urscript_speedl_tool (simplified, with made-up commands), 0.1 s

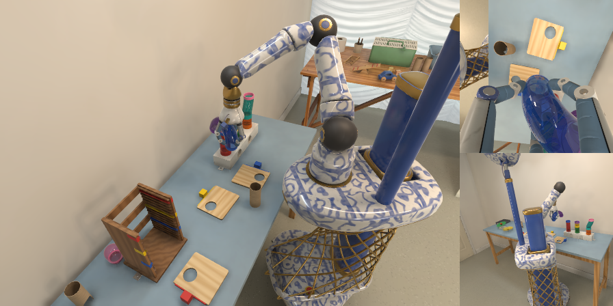R -24 644 827, -4 100 -8, -69 3 72, 44, tips 0 -27 146, 27 15 146, -28 17 146. Base. Camera 903, -3 65 76, 100 5 0

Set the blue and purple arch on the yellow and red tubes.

speedl(in_tool([-0.042, 0.085, -0.049, 0.05, 0.11, 0.69]), a=5)
rq_move(202)
set_thumb([0.000, 0.000, 0.000])
set_index([0.000, 0.000, 0.000])
set_middle([0.000, 0.000, 0.000])
set_base([0.000, 0.000, 0.00])
